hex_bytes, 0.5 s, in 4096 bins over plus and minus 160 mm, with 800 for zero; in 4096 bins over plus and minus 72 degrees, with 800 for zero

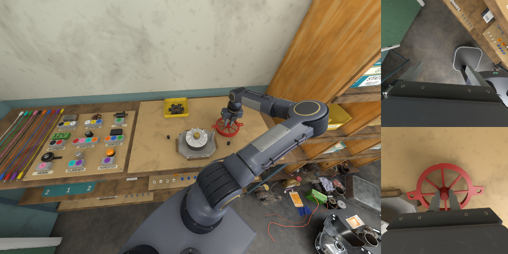R 231 667 543, -1 100 0, 99 1 10, 21. L -564 412 -114, 0 100 0, 73 0 68, 110. Base. Head -43 52. Camera 739, 0 79 61, 100 0 0

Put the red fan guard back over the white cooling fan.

72B619367800800800FFF800800800800800800000800800800800800
